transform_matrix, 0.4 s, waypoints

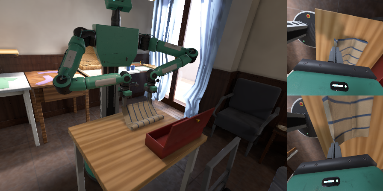R 388 -14 115, 0 0 -100, 97 25 0, 2. L 328 220 112, 1 0 -100, 97 26 1, 2. Base. Camera 1326 -336 605, -83 42 -38, 41 91 9
right matrix: -0.249 0.969 0.001 0.388 0.969 0.249 0.003 -0.014 0.003 0.002 -1.000 0.115; gripper: 0.002
left matrix: -0.255 0.967 0.007 0.328 0.967 0.255 0.001 0.220 -0.001 0.007 -1.000 0.112; gripper: 0.002
base: 0.000 0.000 0.000

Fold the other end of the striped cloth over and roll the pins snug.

right matrix: -0.248 0.969 0.001 0.454 0.969 0.248 0.002 0.004 0.001 0.001 -1.000 0.161; gripper: 0.000
left matrix: -0.255 0.967 0.004 0.392 0.967 0.255 0.004 0.238 0.002 0.005 -1.000 0.157; gripper: 0.001
